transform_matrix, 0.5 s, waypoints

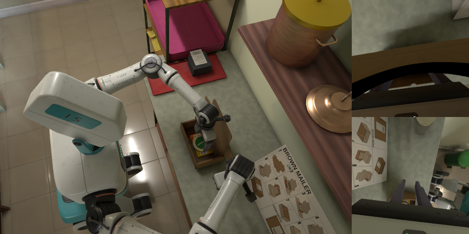R 499 -248 196, 0 0 -100, -100 0 0, 34. L 508 6 68, 0 -1 -100, 1 -100 1, 97. Base. Camera 229 -395 1215, 15 43 -89, 96 -29 2
right matrix: 0.000 -1.000 0.000 0.499 -1.000 0.000 0.002 -0.248 -0.002 0.000 -1.000 0.196; gripper: 0.034
left matrix: 1.000 0.006 0.001 0.508 0.006 -1.000 -0.006 0.006 0.001 0.006 -1.000 0.068; gripper: 0.097
base: 0.000 0.000 0.000

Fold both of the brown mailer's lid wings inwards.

right matrix: 0.001 -0.999 0.045 0.513 -1.000 -0.001 0.003 -0.209 -0.003 -0.045 -0.999 0.235
left matrix: 0.931 0.363 0.019 0.497 0.364 -0.931 -0.018 0.054 0.011 0.024 -1.000 0.168; gripper: 0.034
